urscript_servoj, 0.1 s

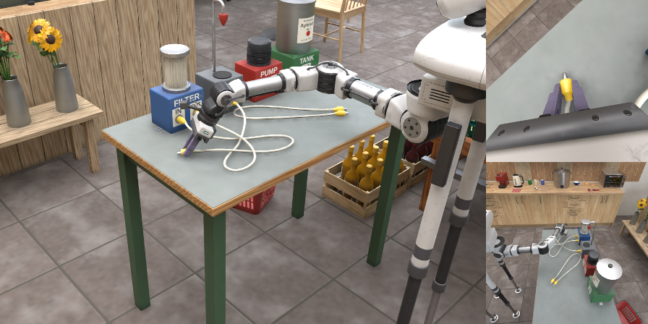R joints 16 94 -95 77 -92 56 13, 873 325 17, 34 40 -85, 77 -64 1, 20. Torso joints 585. Camera -201 1397 894, 53 -67 -52, -78 -63 2
servoj([0.2740, 1.6419, -1.6526, 1.3519, -1.6107, 0.9692, 0.2328])
rq_move(208)
set_torso([0.585])

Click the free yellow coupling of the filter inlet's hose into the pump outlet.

servoj([0.2848, 1.6688, -1.6293, 1.3588, -1.5860, 0.9963, 0.2250])
rq_move(255)
